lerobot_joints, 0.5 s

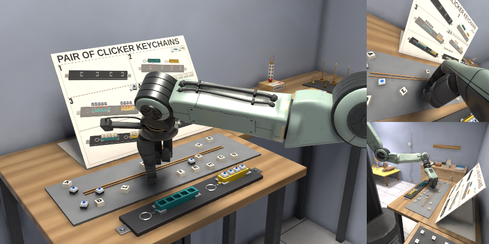R joints -41 19 75 -34 -81 70, 583 297 27, 0 0 -100, 89 -45 0, 1, tips 19 41 148, 21 71 150, 8 52 89, -13 49 79. Torso joints 727. Base. Camera -148 647 486, 80 -47 -38, -51 -86 0
{"j1.pos": -41.0, "j2.pos": 18.9, "j3.pos": 75.4, "j4.pos": -34.4, "j5.pos": -80.5, "j6.pos": 69.7, "grip.pos": 1, "thumb_x.pos": 19.2, "thumb_y.pos": 41.2, "thumb_z.pos": 148.5, "index_x.pos": 21.3, "index_y.pos": 70.6, "index_z.pos": 150.2, "middle_x.pos": 7.8, "middle_y.pos": 52.5, "middle_z.pos": 89.3, "ring_x.pos": -13.4, "ring_y.pos": 48.5, "ring_z.pos": 79.4, "t1.pos": 727.3, "forward.pos": 0.0, "left.pos": 0.0, "turn_left.pos": 0.0}

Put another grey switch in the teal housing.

{"j1.pos": -41.2, "j2.pos": 17.7, "j3.pos": 77.7, "j4.pos": -34.3, "j5.pos": -81.0, "j6.pos": 68.3, "grip.pos": 0, "thumb_x.pos": 20.3, "thumb_y.pos": 47.4, "thumb_z.pos": 147.2, "index_x.pos": 22.1, "index_y.pos": 65.5, "index_z.pos": 148.6, "middle_x.pos": 7.9, "middle_y.pos": 52.3, "middle_z.pos": 81.3, "ring_x.pos": -13.4, "ring_y.pos": 48.6, "ring_z.pos": 73.4, "t1.pos": 727.2, "forward.pos": 0.1, "left.pos": 0.0, "turn_left.pos": 0.0}
